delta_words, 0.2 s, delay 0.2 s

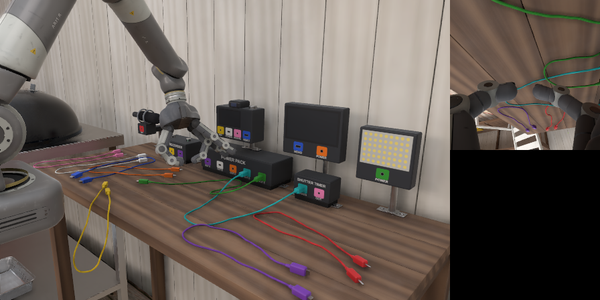R -105 304 1008, 19 93 -31, 93 -7 36, 20, tips 0 -23 158, 30 125 157, 0 21 160, -30 125 157. Base. Camera 392, 0 25 97, 100 0 0

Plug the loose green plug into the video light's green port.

R left 37 down 2 away 19 cw 35 open 1t500499500i500500500m500501500r500500500 B500500500
